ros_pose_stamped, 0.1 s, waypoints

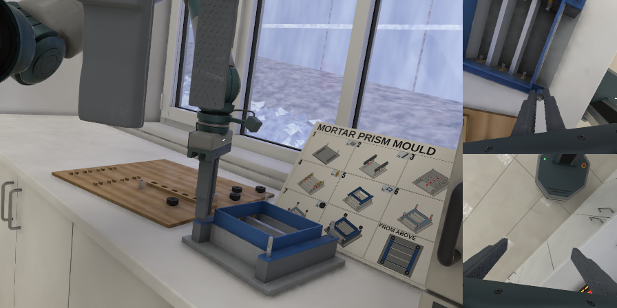R 496 -164 347, 0 0 -100, 0 100 0, 128. L 380 403 81, 0 1 -100, -9 -100 -1, 15. Base. Camera 575 -384 361, -19 96 -19, 97 21 13
right_pose: {position: {x: 0.4960, y: -0.1640, z: 0.3468}, orientation: {x: 0.000, y: -1.000, z: 0.000, w: 0.001}}
right_gripper: {position: 0.1280}
left_pose: {position: {x: 0.3803, y: 0.4030, z: 0.0807}, orientation: {x: -0.999, y: 0.044, z: 0.000, w: 0.004}}
left_gripper: {position: 0.0148}
base: {forward: 0.0000, left: 0.0000, turn_left: 0.000}

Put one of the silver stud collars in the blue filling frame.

right_pose: {position: {x: 0.4963, y: -0.1642, z: 0.3468}, orientation: {x: 0.000, y: -1.000, z: 0.000, w: 0.001}}
left_pose: {position: {x: 0.3805, y: 0.4030, z: 0.0798}, orientation: {x: -0.999, y: 0.045, z: -0.001, w: 0.005}}
left_gripper: {position: 0.0248}
